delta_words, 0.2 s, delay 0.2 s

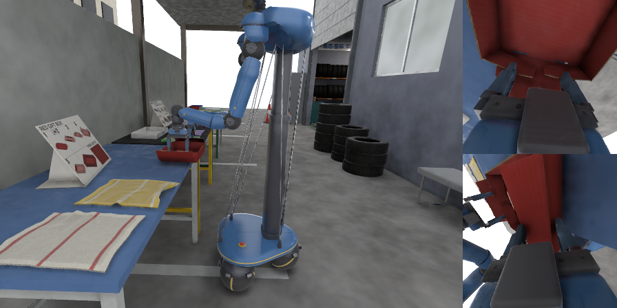R -280 352 1675, -3 67 -74, 3 74 67, 62. L -300 355 1392, -1 100 0, 100 1 -2, 92. Base. Camera 1232, 1 26 97, 100 -3 0

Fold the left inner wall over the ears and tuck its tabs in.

R left 2 down 2 near 9 tipaway 7 tipright 1 close 1 L down 6 tipaway 0 open 1 B500500500
